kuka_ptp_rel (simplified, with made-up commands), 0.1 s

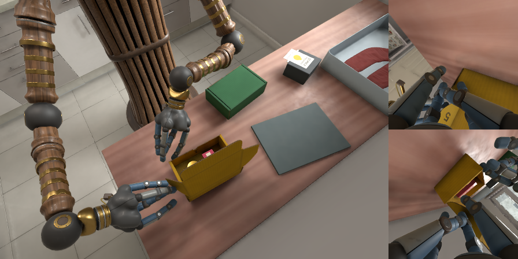R joints 37 51 -50 67 90 -91 -76, 795 -159 901, -3 81 -59, -2 59 81, 0, tips 0 27 161, 32 5 190, -3 32 189, -32 4 189. L joints 44 34 -88 119 27 -71 15, 633 -94 851, 48 -52 -71, -49 51 -70, 0, tips 0 -28 160, 32 -6 190, -1 -36 190, -30 -3 189. Torso joints 303. Base. Camera 960 -72 1575, -44 14 -89, 43 90 -8

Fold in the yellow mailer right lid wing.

R: PTP_REL {A1 0.19, A2 -0.49, A3 -0.12, A4 1.05, A5 -0.26, A6 0.10, A7 0.63}
L: SET_ring({ring_x -1.2, ring_y -0.5, ring_z 1.1})
